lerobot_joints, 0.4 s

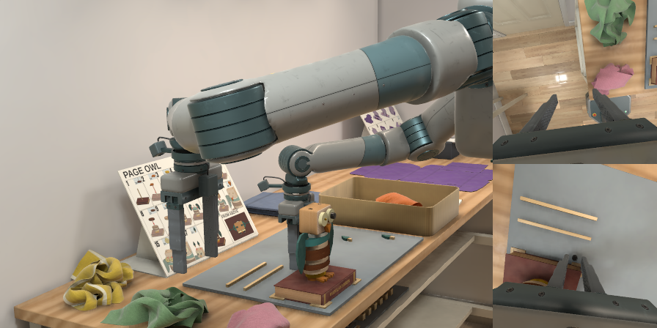R joints 47 25 -68 86 52 -88 -134, 596 -133 43, 0 0 -100, 15 -99 0, 31. L joints 67 68 -79 116 78 -84 50, 500 398 228, 0 -1 -100, 4 -100 1, 88. Torso joints 883. Base. Camera -331 1461 680, 55 -81 -20, -83 -55 -3
{"right_j1.pos": 47.3, "right_j2.pos": 24.7, "right_j3.pos": -68.0, "right_j4.pos": 85.9, "right_j5.pos": 51.7, "right_j6.pos": -88.1, "right_j7.pos": -134.2, "right_grip.pos": 24, "left_j1.pos": 66.8, "left_j2.pos": 68.0, "left_j3.pos": -78.9, "left_j4.pos": 116.0, "left_j5.pos": 77.8, "left_j6.pos": -84.0, "left_j7.pos": 49.9, "left_grip.pos": 69, "t1.pos": 882.8, "forward.pos": 0.0, "left.pos": 0.0, "turn_left.pos": 0.0}

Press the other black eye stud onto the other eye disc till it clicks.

{"right_j1.pos": 46.4, "right_j2.pos": 24.0, "right_j3.pos": -68.6, "right_j4.pos": 83.5, "right_j5.pos": 50.9, "right_j6.pos": -86.0, "right_j7.pos": -135.2, "right_grip.pos": 24, "left_j1.pos": 66.8, "left_j2.pos": 68.0, "left_j3.pos": -78.9, "left_j4.pos": 116.0, "left_j5.pos": 77.8, "left_j6.pos": -84.0, "left_j7.pos": 49.9, "left_grip.pos": 69, "t1.pos": 882.9, "forward.pos": 0.0, "left.pos": 0.0, "turn_left.pos": 0.0}
